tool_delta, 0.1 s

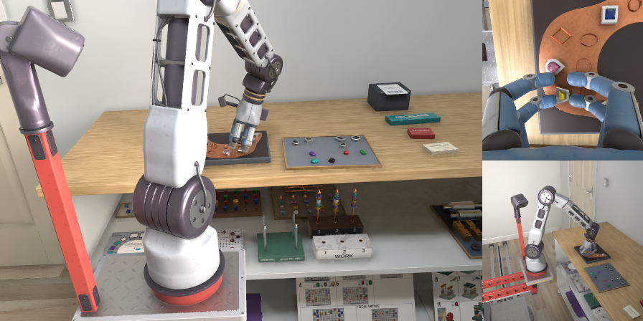R -37 484 1050, -34 94 0, -1 0 100, 15, tips 18 -17 130, 18 14 129, -18 17 130, -18 -17 130. Base. Camera 518, -2 45 89, 100 5 0

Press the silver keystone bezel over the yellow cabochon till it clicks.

R491497478498500506513t500496501i500508502m500506501r500494501 B500500500
